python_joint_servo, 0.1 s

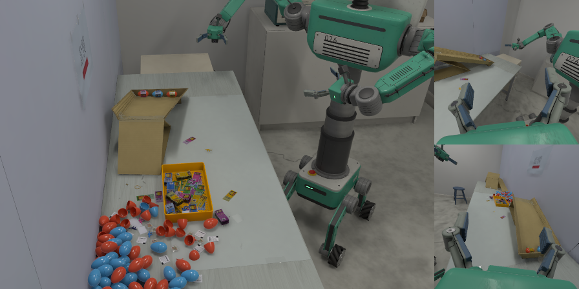R joints 55 130 79 115 35 -58 40, 255 -605 268, 88 47 -7, 47 -88 -1, 116. L joints 117 26 39 85 40 -71 82, 511 57 354, -31 -95 -7, -88 26 41, 116. Torso joints 297. Base. Camera 1840 594 995, -67 -49 -55, -60 80 2
right.servo_j([0.958, 2.274, 1.383, 2.001, 0.614, -1.021, 0.705])
right.gripper.move(0.116)
left.servo_j([2.049, 0.456, 0.687, 1.487, 0.697, -1.234, 1.431])
left.gripper.move(0.116)
torso.move(0.297)
base.move(0.000, 0.000, 0.000)

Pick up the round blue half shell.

right.servo_j([0.957, 2.273, 1.384, 2.000, 0.614, -1.020, 0.705])
left.servo_j([2.048, 0.455, 0.687, 1.485, 0.698, -1.235, 1.432])
base.move(0.038, 0.035, -0.038)
